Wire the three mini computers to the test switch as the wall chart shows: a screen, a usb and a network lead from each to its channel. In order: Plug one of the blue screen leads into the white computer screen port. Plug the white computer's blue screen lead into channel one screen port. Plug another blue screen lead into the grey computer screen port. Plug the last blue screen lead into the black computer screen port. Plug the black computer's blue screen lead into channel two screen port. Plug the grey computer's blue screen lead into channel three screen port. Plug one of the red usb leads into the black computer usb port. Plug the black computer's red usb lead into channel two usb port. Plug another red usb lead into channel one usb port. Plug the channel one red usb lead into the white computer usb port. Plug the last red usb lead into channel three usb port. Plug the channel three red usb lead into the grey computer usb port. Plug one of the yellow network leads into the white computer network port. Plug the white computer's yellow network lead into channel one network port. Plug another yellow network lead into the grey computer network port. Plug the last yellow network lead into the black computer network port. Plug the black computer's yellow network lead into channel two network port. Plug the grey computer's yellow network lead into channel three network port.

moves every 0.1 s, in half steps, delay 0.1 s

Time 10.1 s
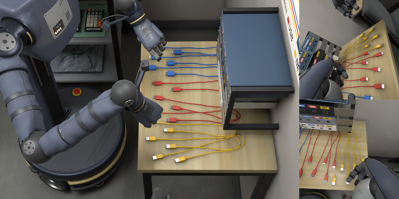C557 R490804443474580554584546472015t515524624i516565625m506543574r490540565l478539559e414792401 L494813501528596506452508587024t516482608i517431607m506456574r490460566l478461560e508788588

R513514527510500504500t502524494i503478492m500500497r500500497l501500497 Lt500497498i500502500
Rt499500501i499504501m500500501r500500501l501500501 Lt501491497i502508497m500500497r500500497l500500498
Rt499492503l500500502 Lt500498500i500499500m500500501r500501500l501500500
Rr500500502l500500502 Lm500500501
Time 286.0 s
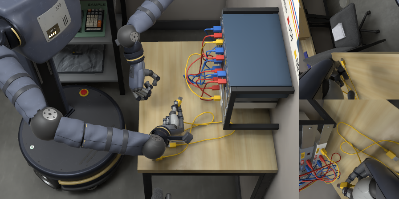C557 R515818450517494598540592499000t515537624i516558625m506545563r490543556l478542551e418773408 L495825471570571491549461578016t517475607i517432608m506457574r490460566l478461559e518767557

R509492487513534516500 L498508506482472516500
R508492488511534515500 L500508507482472516500
R508492488511534515500 L501506506481470514500e501518516
R508492488513534516500 L500508507481470514500
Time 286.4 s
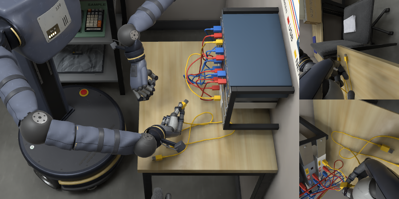C557 R517816447543488590528596499000t515537624i516558625m506545563r490543556l478542551e413770405 L494827472563578496534477591016t517475607i517432608m506457574r490460566l478461559e518772561

R511490488513534516500 L498508506483472515500
R514492490513532516500 L500508507483472515500
R522492493511532515500 L500506507483472515500
R533494498511534515500 L500506507485476511500
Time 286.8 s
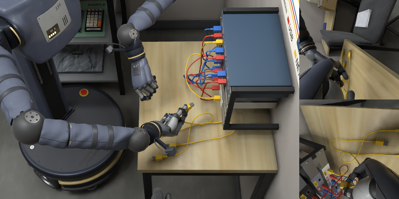C557 R521814444565487575517599503000t515537624i516558625m506545563r490543556l478542551e411766404 L494828474554584498515493599016t517475607i517432608m506457574r490460566l478461559e518778564

R547494503513534516500 L501504503490484508500
R558498508513532516500 L502502501495492504500
R563498514511532515500
R552500531510528514500
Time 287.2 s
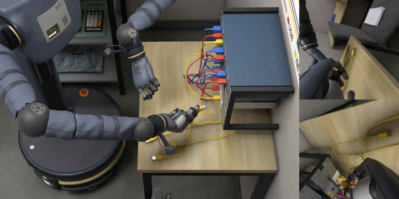C557 R532814444582489556507599510000t515537624i516558625m506545563r490543556l478542551e420761410 L494829474550587498505500600016t517475607i517432608m506457574r490460566l478461559e518781565

R535498548507524512500 L499500502500500500500
R518498563506520509500
R508498571505516506500
R504500561504512505500
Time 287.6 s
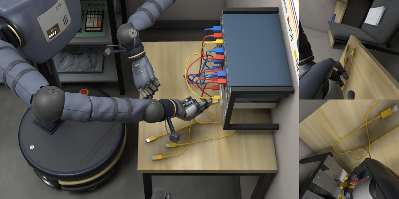C557 R540813455591493541501599515000t515537624i516558625m506545563r490543556l478542551e428753418 L494829474550587498504500600016t517475607i517432608m506457574r490460566l478461559e518781565

R503500546502508504500
R501500523
R500498507
hold
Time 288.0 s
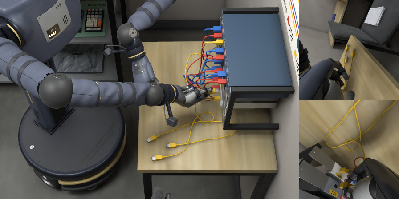C557 R540814462593495536500599516000t515537624i516558625m506545563r490543556l478542551e430750422 L494829475550587498504500600016t517475607i517432608m506457574r490460566l478461559e518781565

hold
hold
R508500503501500503500
R513498502
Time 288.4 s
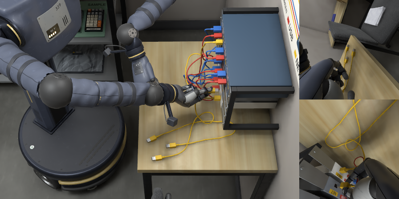C557 R540814462593495536499599516000t515537624i516558625m506545563r490543556l478542551e431750422 L494829474550587498505500600016t517475607i517432608m506457574r490460566l478461559e518781565

R515498503501500503500
R512500501
R511500498
R509502497503500499500
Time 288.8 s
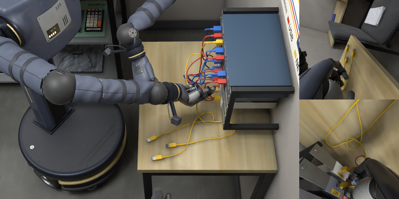C557 R543814463593496536497599516000t515537624i516558625m506545563r490543556l478542551e433750425 L494829475550587498505500600016t517475607i517432608m506457574r490460566l478461559e518781565

R508500498
hold
hold
hold
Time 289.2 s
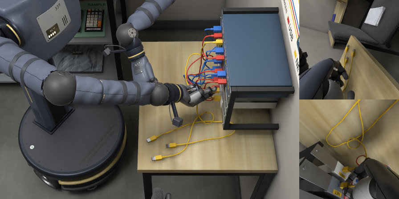C557 R544814463593496536498598518000t515537624i516558625m506545563r490543556l478542551e433751425 L493829474550586498505500600016t517475607i517432608m506457574r490460566l478461559e518781565

R508498498503502499500
R512498496506502499500
R519498496506500499500
R524498497503500499500
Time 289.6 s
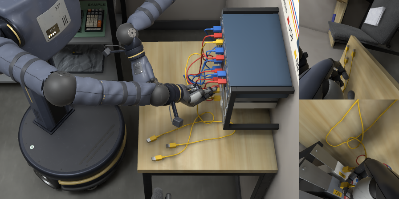C557 R545814462593495536498598520000t514537624i516559625m506545563r490543556l478542551e433753424 L493829474550586498505500600016t517475607i517432608m506457574r490460566l478461559e518781565

R527496496
R529496496
hold
R519496496
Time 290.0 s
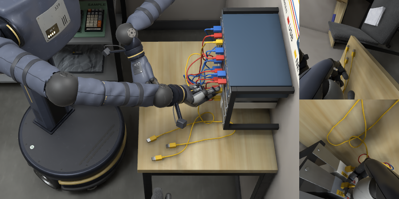C557 R547814462593495537497598521000t513537624i516559625m506545563r490543556l478542551e435754426 L493829474550586498505500600016t517475607i517432608m506457574r490460566l478461559e518781565

hold
hold
R514496497
R506496499
R500496500
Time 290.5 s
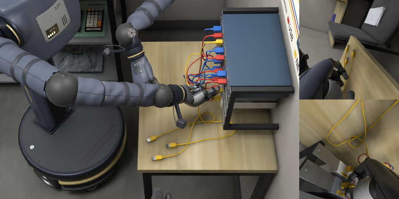C557 R546814462593495536497598521000t513537624i516559625m506545563r490543556l478542551e434754425 L493829474550586498505500600016t517475607i517432608m506457574r490460566l478461559e518781566

R497496501i507468483
R497496501t504522490i504478490m500500502r500500502l500499501
R497498501500502500500t502500498i501499498m500498506r501497504l500499503 L498500499
Rt501483500i499515500m500497508r500498508l501498507
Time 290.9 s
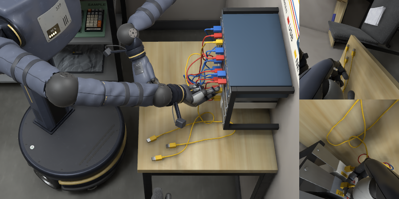C557 R546813463593495535498598521001t515536624i517560625m506544566r490541559l478541553e434753425 L494829474550587498504500600016t517475607i517432608m506457574r490460566l478461559e518781566

R498498499500502500500t500480500i497517500m500499509r500498507l501499505
Rt500480501i498518500m500498506r500500506l500499502
R497500501t500492500i499507500m500500505r500500504l500500502
R483500500498498499500i500501500m500501505
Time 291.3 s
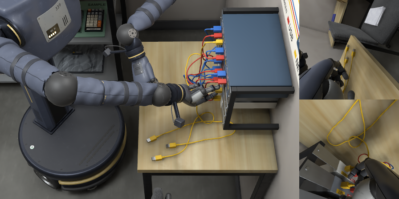C557 R546813462594495535498598521028t515517624i515578625m506542574r490540566l478540557e433752425 L494829474550587498505500600016t517475607i517432608m506457574r490460566l478461559e518781565

R462498499496492495500i500497500m500503504r500500501
R443498495495488494500t500501500i500498500r500500499l500500501
R432498493495486494500
R435492489494486491500m500500499
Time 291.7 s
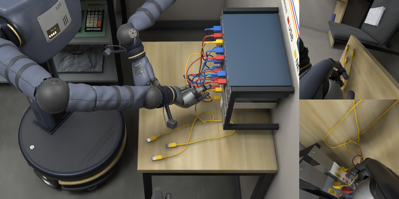C557 R535813461591493542500598517027t515518624i515575625m506545577r490540566l478540559e425752416 L494830474550587498505500600016t517475607i517432608m506457574r490460566l478461559e518781565

R442490485494482491500t500503500i500497500m500499497
R455488474492478490500t500504500i500496500
R465484462489476488500i500496500e452512465 L501500498
R477478453489472485500t500504500i500496500e463518472 L506502485
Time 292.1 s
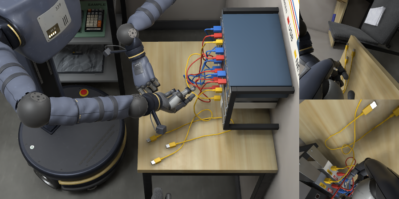C557 R523809455581488557507599510021t515521624i515572625m506544574r490540566l478540559e414755407 L494830474550587498505500600016t517475607i517432608m506457574r490460566l478461559e518781565

R487474448489468485500i500496500 L513506467
R489474444489468485500t500503500 L522510443
R491474443487470484500 L529514423
R491474443487470484500t500512498i501488497m500500498r500500498l501500499 L531516415
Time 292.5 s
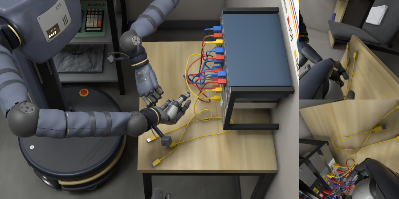C557 R521804446566486574515599505017t516524624i515569625m506544574r490540566l478540559e409759403 L498832463550587498504500600016t517475607i517432608m506457574r490460566l478461559e517782557

R489472444487468484500t500501500i500498500m499500500r500501500l501500501 L533516413e488504436
R490472447487468484500t500510498i501489498m500500498r500500498l501500499 L534516414e487498438
R492472448487468484500t499495501i499506501m500500501r500500501l500499501 L535516413
R492472448487468484500i499505501 L534516412
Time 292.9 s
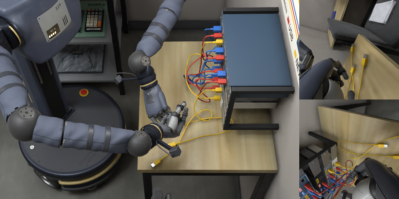C557 R518798434545488588527596500005t515532623i516560624m506543573r490540565l479539559e411762404 L506835444550587498504499600016t517475607i517432608m506457574r490460566l478461559e514782543

R493474449489470485500 L530516417
R494478459491476489500 L525510435
R494484474494482491500 L518506456
R496490488496490495500 L507502478
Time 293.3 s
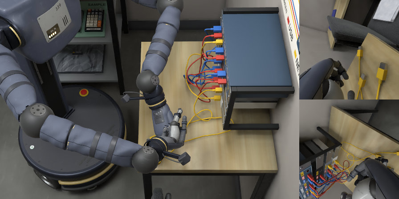C557 R516794425528491596535594499015t514526624i515567625m506544574r490540566l479539559e418765408 L511838430550587498504499600016t517475607i517432608m506457574r490460566l478461559e509784532

hold
L500500500
hold
hold
L499500502500494500500
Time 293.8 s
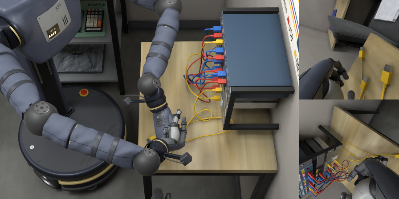C557 R515793425526491596536593499015t514525624i515567625m506544574r490540566l479539559e419765409 L511838429550587498504500600016t517475607i517432608m506457574r490460566l478461559e509784531

L498502503499486502500
L495506504499476502500
L495508504500468500500
L497508505500464500500e483506472
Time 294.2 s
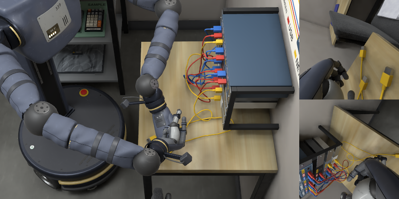C557 R515793425526491596536593499015t514525624i515567625m506544574r490540566l479539559e419765409 L511839430549587504491500600016t517475607i517432608m506457574r490460566l478461559e507786528

L497510505499466502500e485502475
L499522504500476500500e485514480
L498534503502486501500e486520488
L499534502
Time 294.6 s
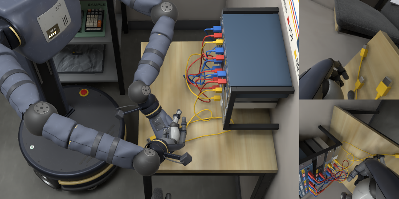C557 R515793425526491596536593499015t514525624i515567625m506544574r490540566l479539559e419765409 L510843431547587514471500596016t517475607i517432608m506457574r490460566l478461559e504789524

L499528502500498500500t500496500i500504500
L496516509t500496499i500503499
L493508517t500497500i500503500
L497506512t500497499i501503499r500500499
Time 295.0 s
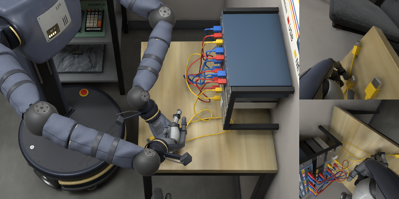C557 R515793425526491596536593499015t514525624i515567625m506544574r490540566l479539559e419765409 L509848432546587515469500595011t517472606i517434607m506457574r490460566l478461559e504791525

L501510503t500494497i501507497m500500497r500500497l501500497
L502508497t500498500i500505500m500500501r500500501l501500500
L499504497501500498500t500498501m500500501r500500501l500500501
Lt500502501i500500501
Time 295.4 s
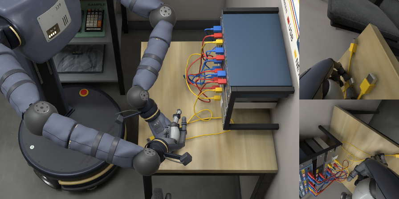C557 R515793425526491596536593499015t514525624i515567625m506544574r490540566l479539559e419765409 L509849433546587515469500595005t517468605i518439607m507457573r490460565l479461558e503792525

Lt501495498i501505498m500500498r500500498l500500499
Lt501489495i502510495m500500497r500500497l501500497
L500500500501500498500t501487494i502512494m500500497
Lm500500497r500500497l501499497
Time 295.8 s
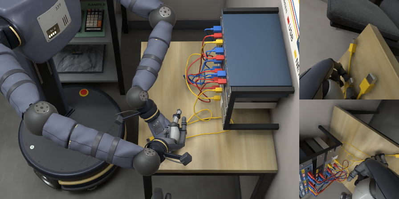C557 R515793425526491596536593499015t514525624i515567625m506544574r490540566l479539559e419765409 L509849433547587516469500595003t518466606i518440607m507457571r490460564l479461557e503792525

L500498500501502498500t501488494i502512494m500500497r500500497
L499482502502506497500m500500497l501500498
L499466502506512495500t501488494i502513493m500500497r500500497l500500498
L498460506512520493500
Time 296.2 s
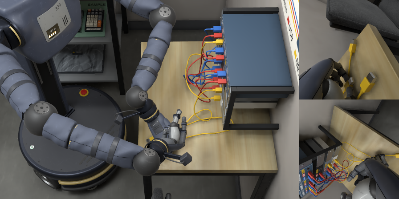C557 R516793425526491596536593499015t514525624i515567625m506544574r490540566l479539559e419765409 L509847433549586515472499596003t518466606i518440608m507457568r490460561l479460555e504790525

L497466512514526493500i503513493m500500497r500499497l500500498
L498474518518528491500e517464514
L495484521520530489500m500500497r500499498l500499498e515466513
L494488523518532491500
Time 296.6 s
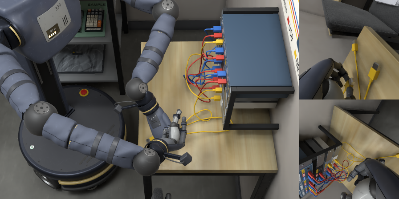C557 R516793425526491596536593499015t514525624i515567625m506544574r490540566l479539559e419765409 L509840437559579514493487599002t518466606i521441608m507457565r490459558l479460552e507783528

L496488524518532491500
L496488524520532489500m500499499r500499499l500499499
L496490524520532489500
L495488521518532491500
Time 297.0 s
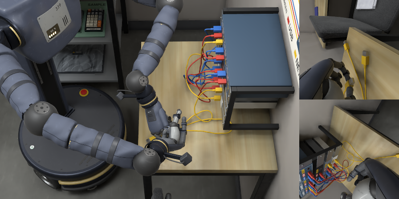C557 R515793425526491596536593499015t514525624i515567625m506544574r490540566l479539559e419765409 L508838441567574510513475596002t518466606i521441608m507456563r490459557l478459551e510778531

R499500502 L496488524518532491500t502488493m500499500r499499499
R500506507495496497500 L496488524520532489500
R497514515490492490500 L496488524520532489500
R498524525481486485500 L496488524518530491500e507470512
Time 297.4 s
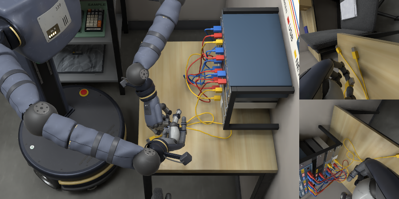C557 R515794426524493597538593497015t514525624i515567625m506544574r490540566l479539559e418765408 L508835446574567503532460586003t518466606i521441608m507455563r490458556l478459551e512772535

R496530531478480483500 L496488524518530491500e507470514
R495532535476478481500 L496488524518532488500e507470514
R495534535478476483500 L498488525518532488500
R496534534480474484500 L498488525518532491500
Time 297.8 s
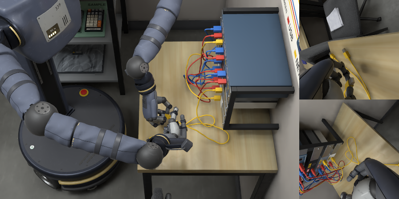C557 R514802434507508599552585489015t514525624i515567625m506544574r490540566l479539559e419765409 L507832451580560492549444567003t518466606i521441608m507455563r490458556l478459551e514766538

R495536535483474486500 L496488524518532491500
R495534535486472488500 L497488522520530489500
R495534535489470488500 L499488523520530489500
R497534537491468489500 L498488525520532489500
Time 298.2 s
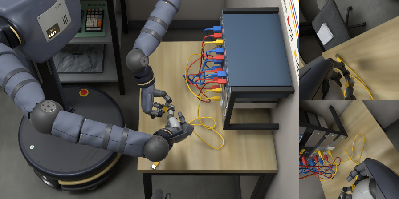C557 R512810441488519597562578493015t514525624i515567625m506544574r490540566l479539559e424769413 L506829456581555481557432546003t518466606i521441608m507455563r490458556l478459551e514761541

R497536537491466492500 L498488525520532489500
R497536537493464493500 L498488525518532491500
R497536537495464494500 L499488523518530491500
R499528530496470495500 L499490519516524491500
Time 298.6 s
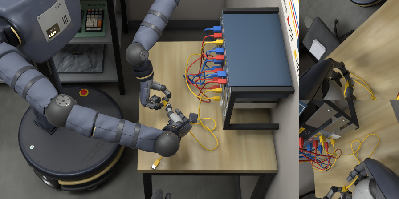C557 R510817448467525591567574504015t514525624i515567625m506544574r490540566l479539559e435775424 L506827460579553470560424525003t518466606i521441608m507455563r490458556l478459551e515756544

R500518522498480496500 L498492513512518493500t503488494r500499500
R498510511498490499500
R498504503500496500500 L499498502
hold
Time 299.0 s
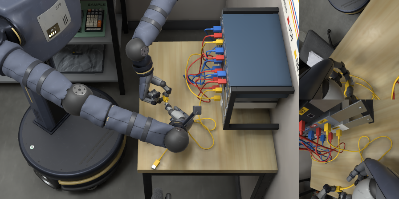C557 R510821451456527586567573511015t514525624i515567625m506544574r490540566l479539559e440778433 L506825462578552465559420513003t519466606i521441608m507455563r490457556l478459551e515754545

hold
R495502511501498496500
R490504522501496491500
R482506529502494489500
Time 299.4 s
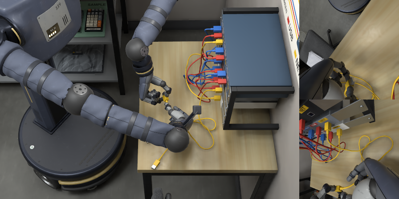C557 R509822454455528585569571513015t514525624i515567625m506544574r490540566l479539559e437777428 L506825462578552466559420513003t519466606i521441608m507455563r490457556l478459551e515754545

R482508534502494489500t500504500i500496500
R485508533t500505500i500495500e477490470
R488506525501500498500i500495500e485490480 Le497494498
R493504514t501504500i501495500
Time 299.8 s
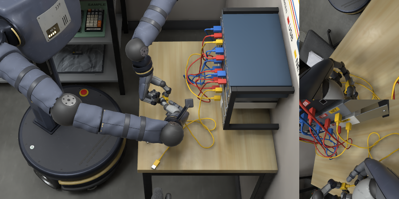C557 R506823460454529584572567516010t515529624i515564626m506543574r490540566l479539559e432775421 L506826462578552466559420513003t519466606i521441608m507455563r490457556l478459551e515754545

Rt501504500i501495500
R499500502502502501500i500496500
Rt500504500i500500499
Rt500504500
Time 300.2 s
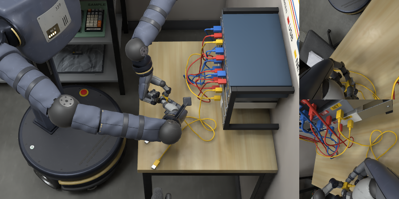C557 R505824460455528585572567516004t515533624i515561626m506543574r490540566l479539559e431775421 L505825462578552466559420513003t519466606i521441608m507455563r490457556l478459551e515753545

hold
R498500499503500499500t499500500
Rt501511496i502488496m500500499r500500499l500501499 Lt502491496i500511494
R499500502t502523490i504475490m500500497r500500497l501500498 L500500500500502500500t501497499i500504499
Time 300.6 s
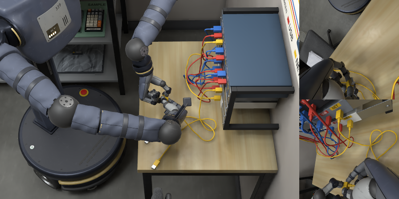C557 R505824460455527585572567517001t515536624i516561625m506544574r490540566l479539559e431776420 L506825462578552466559420513003t520466606i521441608m507455563r490457556l478459551e515753545

R499500502500502500500t504532484i506468484l501500497 Lt500501500i500499500
Rm500500497r500500497l501501497 Lt500502501i500497500
R500496500500500500500m500500497r500500497l501500497 Lt500503500i500496500
R500498500m500500497r500500497l500500498 L500502500498502499500t500505502i500496500
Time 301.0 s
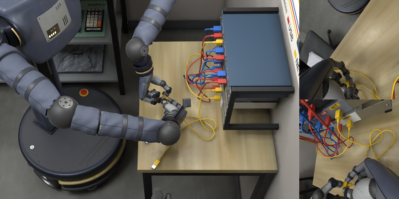C557 R505824461456527586572567516000t515538623i517559624m506544570r490540563l479539556e431775420 L506825462578552465559420512006t520467606i522439608m507455563r490457556l478459551e515753545

Ri506469485m500500497r500500497l500500498 L499500502t499507501i498493500m500501505r500502503l500501504
Rm500500497r500500497l500500498 L488492507t498505501i497495500m500501506r500501503l500501503
L476482510500498500500t498503499m500500506r500502507l501502506
Rt505532484i507468483m500500497r500501497l500501498 L465476515i498499500m500500506r500500504l500500503
